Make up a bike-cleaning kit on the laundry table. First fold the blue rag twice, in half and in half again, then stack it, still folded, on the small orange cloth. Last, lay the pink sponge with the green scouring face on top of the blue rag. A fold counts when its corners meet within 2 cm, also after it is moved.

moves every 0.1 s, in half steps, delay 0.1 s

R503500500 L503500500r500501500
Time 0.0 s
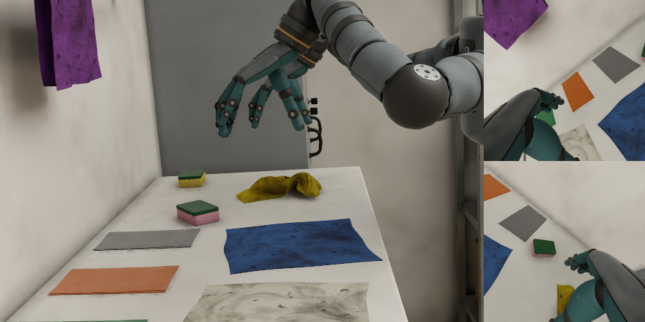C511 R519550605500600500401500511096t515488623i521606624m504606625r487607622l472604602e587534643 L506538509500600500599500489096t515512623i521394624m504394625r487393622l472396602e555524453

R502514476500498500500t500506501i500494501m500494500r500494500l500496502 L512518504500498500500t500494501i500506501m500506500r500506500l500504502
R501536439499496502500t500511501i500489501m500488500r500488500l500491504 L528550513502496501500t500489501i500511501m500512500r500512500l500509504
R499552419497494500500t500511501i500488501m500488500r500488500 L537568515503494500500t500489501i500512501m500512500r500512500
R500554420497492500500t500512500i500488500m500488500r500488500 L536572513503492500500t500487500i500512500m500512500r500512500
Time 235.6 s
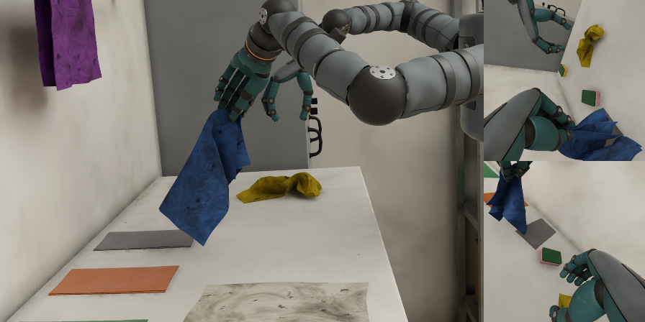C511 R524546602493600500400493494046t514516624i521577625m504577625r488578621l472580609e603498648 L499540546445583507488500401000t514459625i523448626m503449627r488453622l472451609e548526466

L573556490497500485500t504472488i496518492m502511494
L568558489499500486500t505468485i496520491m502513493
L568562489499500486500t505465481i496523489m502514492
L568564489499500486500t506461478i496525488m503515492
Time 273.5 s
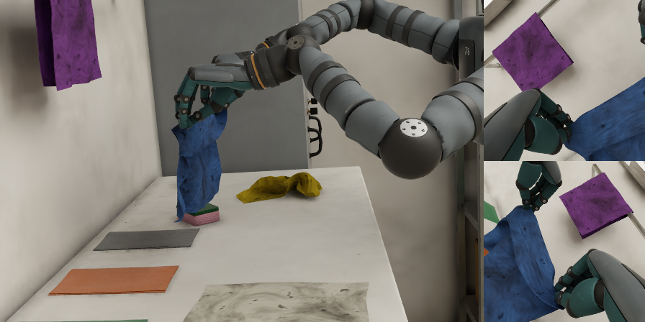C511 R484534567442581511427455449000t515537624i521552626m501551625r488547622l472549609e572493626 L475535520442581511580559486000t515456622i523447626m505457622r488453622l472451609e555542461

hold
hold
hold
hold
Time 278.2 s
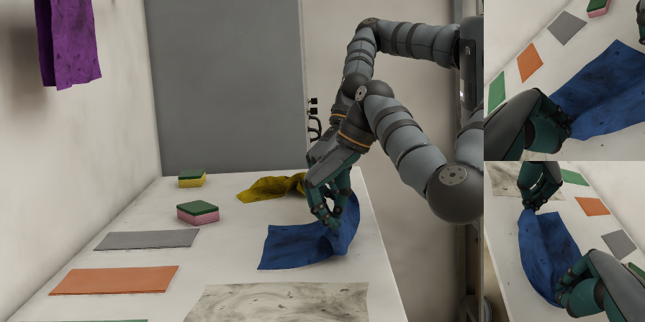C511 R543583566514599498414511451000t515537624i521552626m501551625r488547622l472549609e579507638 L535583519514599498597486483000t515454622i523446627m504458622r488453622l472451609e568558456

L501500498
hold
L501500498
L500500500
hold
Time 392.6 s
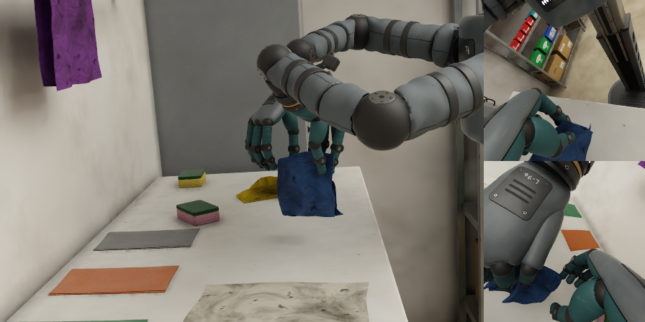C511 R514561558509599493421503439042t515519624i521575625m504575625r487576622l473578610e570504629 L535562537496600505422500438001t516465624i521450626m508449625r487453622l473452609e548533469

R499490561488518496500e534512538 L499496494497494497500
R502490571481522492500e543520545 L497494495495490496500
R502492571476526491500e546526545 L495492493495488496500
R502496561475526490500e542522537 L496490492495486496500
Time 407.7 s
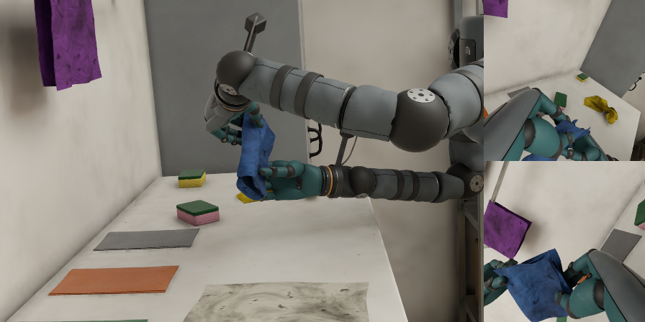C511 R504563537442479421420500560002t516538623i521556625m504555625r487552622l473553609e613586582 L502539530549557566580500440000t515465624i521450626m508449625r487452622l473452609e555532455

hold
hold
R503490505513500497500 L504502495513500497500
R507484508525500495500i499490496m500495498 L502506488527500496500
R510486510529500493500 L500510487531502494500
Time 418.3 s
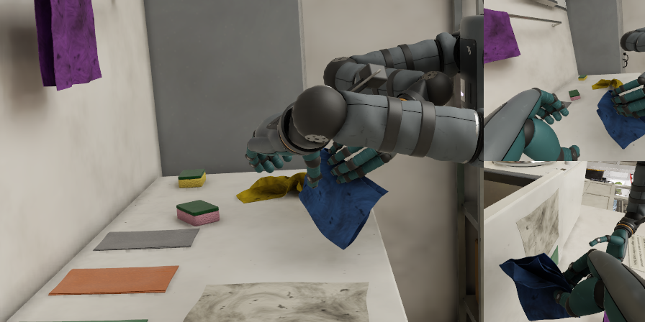C511 R539563516417553517479499402001t518539624i520557626m504554625r487550622l472551609e553530592 L517550479516578560556542429049t515485624i521421625m504421625r488421621l472419609e584537433

R510524526466494504500
R516526534469494503500
R521528540470494502500e529530572
R524530543473494501500i500487495
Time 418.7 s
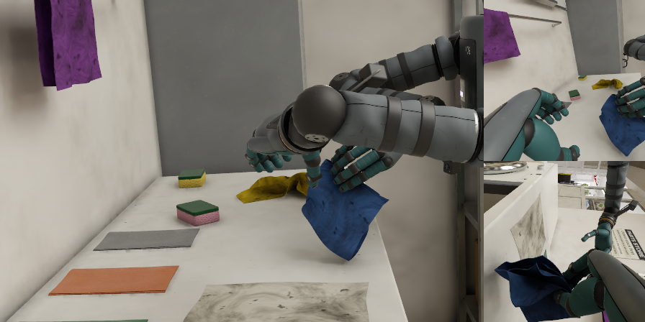C511 R541568522416553500484474405002t518539624i520557626m504554625r487550622l472551609e559538607 L517550480516579560556542429049t515485624i521421625m504421625r488421621l472419609e584537433

R526530544476496498500
R528528541477500497500
R531528538480504496500
R529528537483508496500
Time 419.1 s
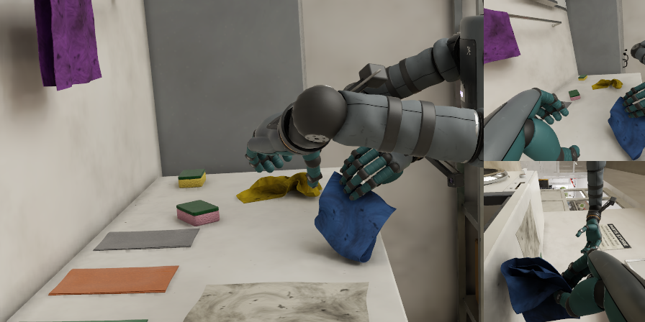C511 R547575530416554489484457411002t518539624i521557626m504554625r487550622l472551609e569546620 L517550480516579560556542429049t515485624i521421625m504421625r488421621l472419609e584537433

R527528537481508495500
R521530538479506491500
R516532541479504488500e555508550
R510532542479500485500e564500557
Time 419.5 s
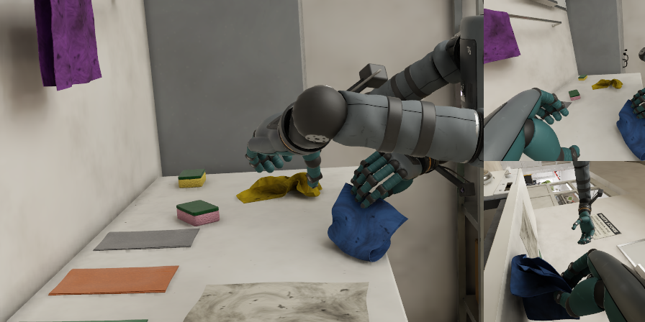C511 R552582538419557484477445419002t518539624i521557626m504554625r487550622l472551609e580550630 L517550480516579560556542429049t515485624i521421625m504421625r488421621l472419609e584537433

R508530540478498482500e561492552
R507518526486498489500e536492529
R504506508e511496509
hold
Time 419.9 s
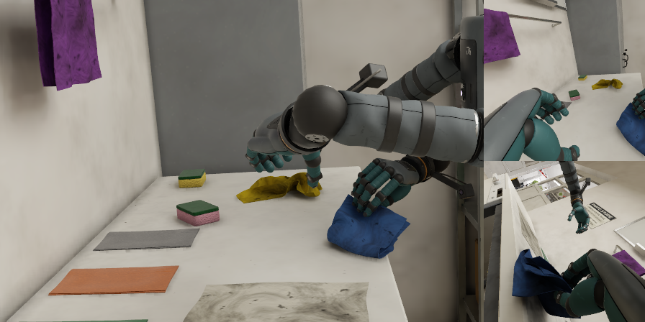C511 R554587544425562476473438426002t517539624i521557626m504554625r487550622l472551609e588549637 L517550480516579560556542429049t515485624i521421625m504421625r488421621l472419609e584537433

hold
hold
hold
hold
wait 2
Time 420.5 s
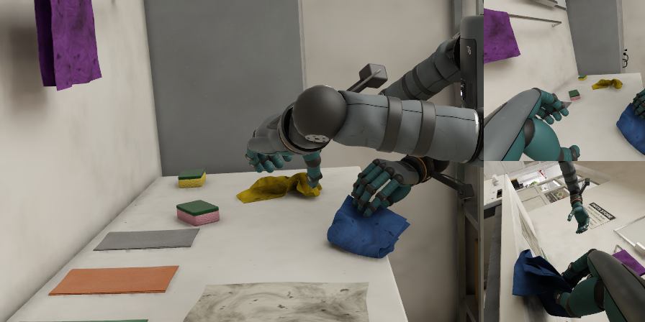C511 R554587544425562476473438426002t517539624i521557626m504554625r487550622l472551609e589549637 L517550480517579560556542429049t515485624i521421625m504421625r488421621l472419609e584537433

R502502504
R498510512497500495500
R495520519492500491500
R494522521489500491500
R495522519489500491500
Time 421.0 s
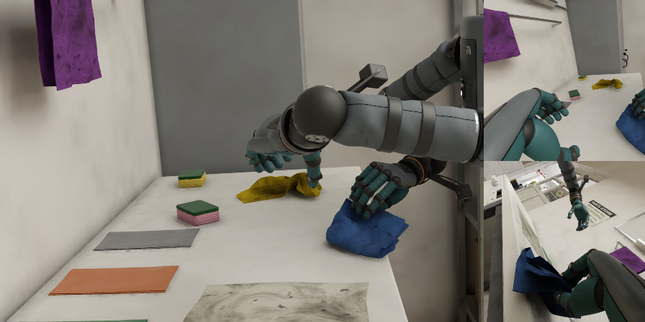C511 R553590547428564474470437429002t517539624i521557626m504554625r487550622l472551609e591547639 L517550480516579560556542429049t515485624i521421625m504421625r488421621l472419609e584537433

R495520516491500492500
R496518515491500492500
R500510510
hold
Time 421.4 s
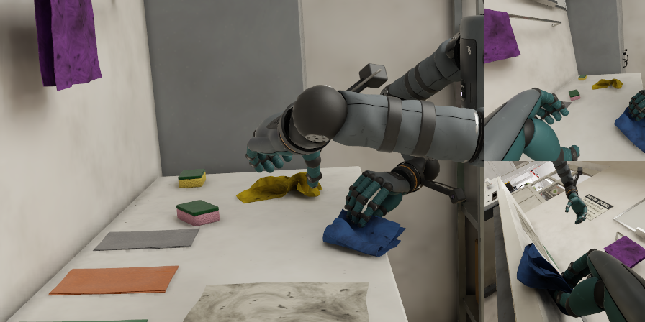C511 R552595550432566469466434433002t517539624i521557626m504554625r487550622l472551609e593547640 L517550480516579560556542429049t515485624i521421625m504421625r488421621l472419609e584537433

hold
hold
hold
R502496501
R502494501t500513495i500492497m500497498r500502500l499503500
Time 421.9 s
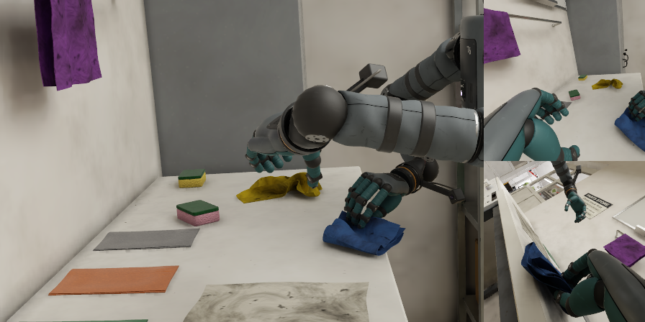C511 R552594550432566469466434433002t517539624i521557626m504554625r487550622l472551609e593547640 L517550480516579560556542429049t515485624i521421625m504421625r488421621l472419609e584537433

R502492501t499500499i500501499m500506500r500509500l499508501
R502494501t498489501i500510500m500512500r500512500l500516500
R503496503t498486501i500511500m500513500r501516500l500513500
Rt498486501i500511500
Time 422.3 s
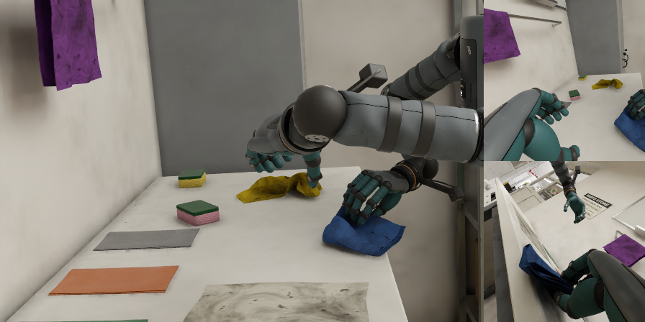C511 R552593550432566469466434433018t516531624i521564626m504565625r487562622l472565610e593546641 L517550480516579560556542429049t515485624i521421625m504421625r488421621l472419609e584537433

Rt499493500i500504500l501506500
R502500504t500499500i500499500m500499500r500501500l501503500
R508502519t500499500i500501500m500501500r500501500l501504500
R517504537i500501500
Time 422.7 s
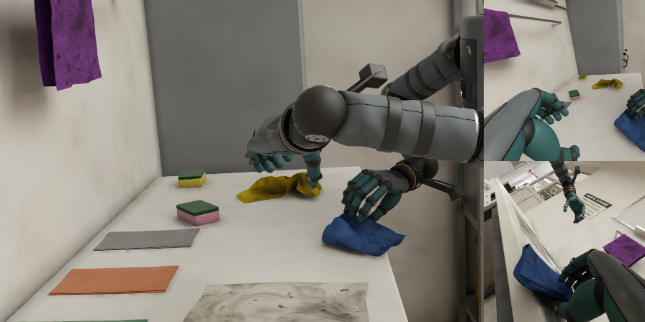C511 R552593551432566469466434433028t515525624i521568625m504568625r488568622l473570609e594545642 L517550480517578560556542429049t515485624i521421625m504421625r488421621l472419609e584537433

R522496546e549476529
R522486549
R521472553504498498500
R519464549508498496500
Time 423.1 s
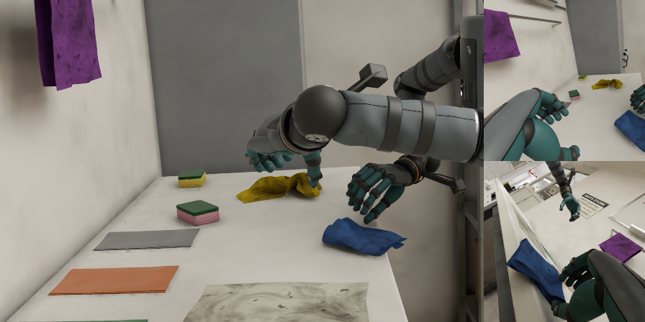C511 R557590562432567470466435432030t515524624i521569625m504569625r488569622l473571609e606537649 L517550480516579560556542429049t515485624i521421625m504421625r488421621l472419609e584537433

R513474531505500497500
hold
hold
hold
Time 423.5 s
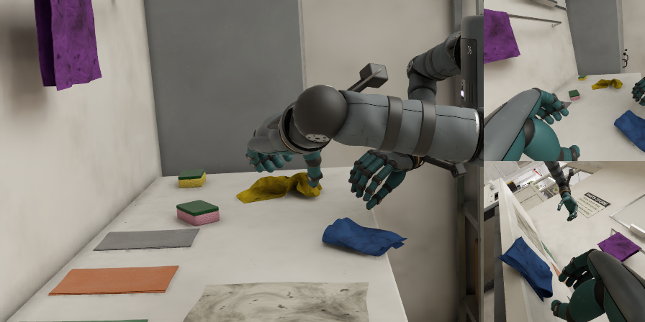C511 R558587566433569471465437431030t515524624i521569625m504569625r488569622l473571609e612532651 L517550480516579560556542429049t515485624i521421625m504421625r488421621l472419609e584537433

hold
hold
R487498487508504491500t500506500i500495500m500495500r500494500l500495500
R473498473515508481500
R470496468516506477500i500495500m500495500r500494500l500495500
